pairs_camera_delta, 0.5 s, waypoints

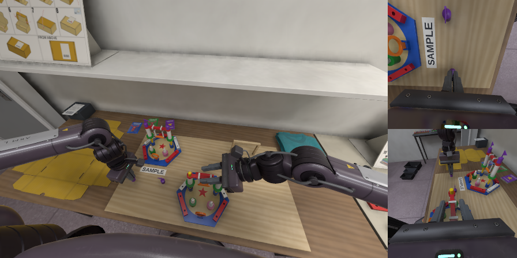R 38 159 448, -83 28 48, 15 -72 68, 34. L -276 212 573, 0 69 73, -21 71 -67, 2. Base. Camera 620, 0 -69 -73

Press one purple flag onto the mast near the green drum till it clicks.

R: position x=+89 y=-20 z=-9 rotation rx=-2.7 ry=+12.1 rz=-11.4 grip=+16 | L: position x=+87 y=-64 z=-28 rotation rx=+0.1 ry=-0.3 rz=-0.7 grip=-2 | base forward=+0 left=+0 turn_left=+0.0
